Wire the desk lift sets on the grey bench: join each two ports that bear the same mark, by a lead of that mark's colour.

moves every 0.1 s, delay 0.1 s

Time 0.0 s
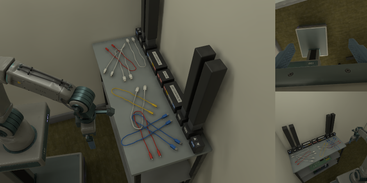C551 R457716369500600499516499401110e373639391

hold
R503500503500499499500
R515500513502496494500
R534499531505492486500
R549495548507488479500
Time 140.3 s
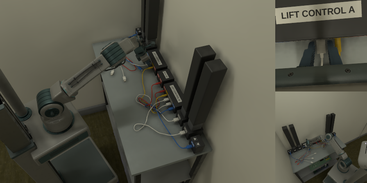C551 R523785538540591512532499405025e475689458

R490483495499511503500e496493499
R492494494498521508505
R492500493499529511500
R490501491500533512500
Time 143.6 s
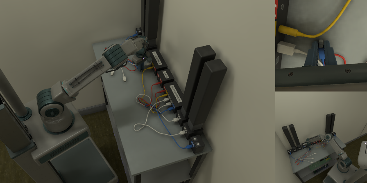C551 R508788528502600497424500435012e476691457

R483486468493517511500
R484490462493519514500
R486495459493519516500
R488500459493517517500e511505475
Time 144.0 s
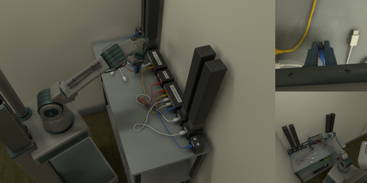C551 R501783515486598489412483456012e476686450

R491506461494514517500e514511475
R495510464495511516500e514515478
R497511474496508512500e512515485
R498510484498506509500
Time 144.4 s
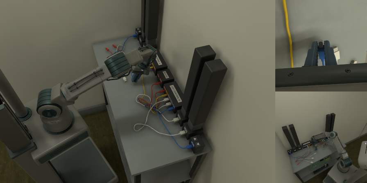C551 R497785498460591487412458479012e481689440

R499506492499503505500
hold
hold
hold
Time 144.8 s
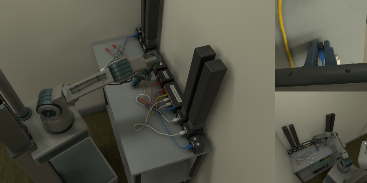C551 R497788493451586487415450485012e484693437

R501500500500500499510
hold
R500500500500500500500
hold
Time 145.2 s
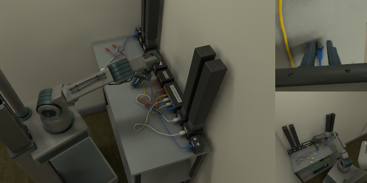C551 R497788493452587487414451485022e484693437

hold
hold
R502496501
R505491501
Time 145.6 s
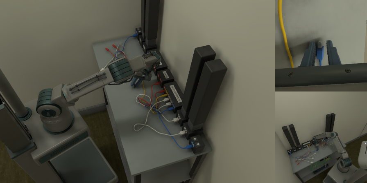C551 R497788493452587487415450485022e484693437

R508485502
R508483503499499498500
R504489504492497484500
R498497505485495470515e470462531
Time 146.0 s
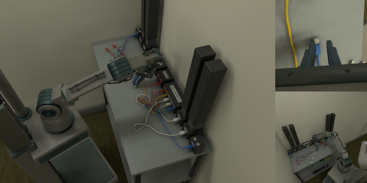C551 R500782494453587487414451485022e482691438

R494501506481496463500e463464542
R496503505481498464500e464476546
R499501503488499477500
R500499501496500492500
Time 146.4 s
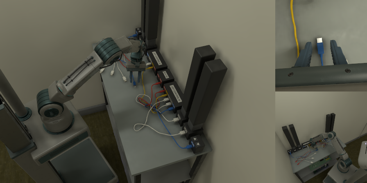C551 R499782496499592462401493487037e468677454

hold
hold
hold
hold
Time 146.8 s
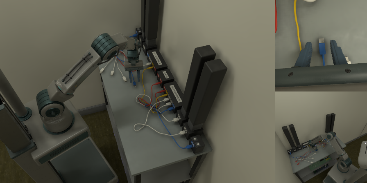C551 R499782497505591458401500487037e466676457

R499510504501499500490
R499518508502497500500
R500517506
R500512501
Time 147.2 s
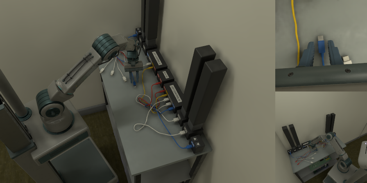C551 R498786498506591460401500485027e467678458

R500508500
R500505500
R500502500
hold
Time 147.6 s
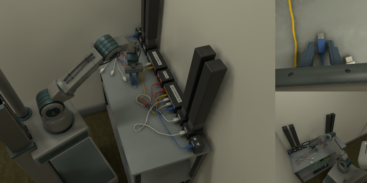C551 R499790499506591460401500485027e468680460

R500500500500500500473
hold
hold
hold
